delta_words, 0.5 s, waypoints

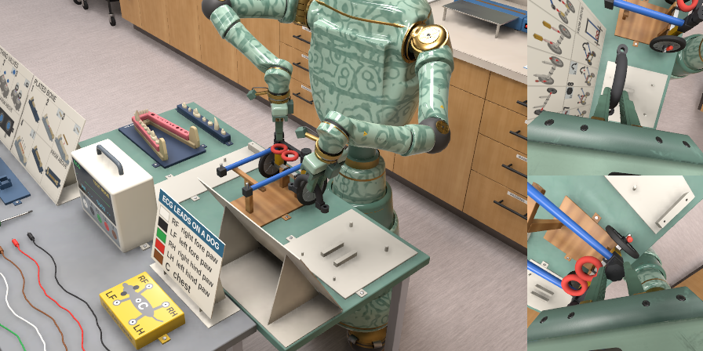R 31 1012 1727, 0 100 0, -5 0 100, 31. L 117 943 1341, -20 95 26, 79 0 62, 17. Base. Camera 1202, -1 56 83, 100 2 0

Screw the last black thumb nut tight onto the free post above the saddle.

R away 1 ccw 2 open 15 L right 0 close 17 B500500500
